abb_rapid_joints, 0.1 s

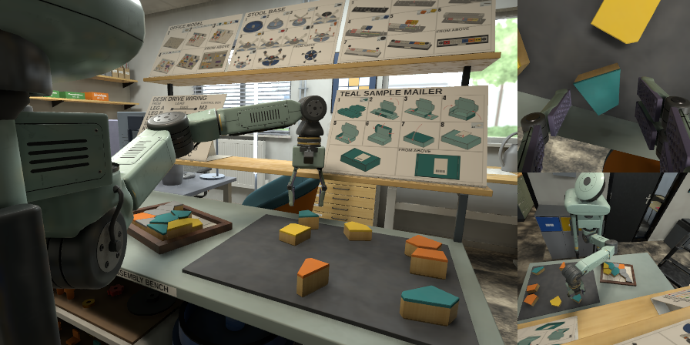R joints -26 111 85 78 70 99 107, 772 -152 92, -1 0 -100, -31 95 0, 66. Torso joints 581. Base. Camera 11 -396 310, 87 45 -18, 46 -89 1
MoveAbsJ [-26.3,110.7,84.7,78.3,70.1,99.4,107.4], vmax, fine, tool0;
g_MoveTo 66.4;
Set_torso [581.1];
Set_base [0.0,0.0,0.0];

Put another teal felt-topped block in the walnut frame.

MoveAbsJ [-25.2,110.0,85.4,78.3,71.0,98.3,106.8], vmax, fine, tool0;
Set_base [0.0,0.1,0.0];
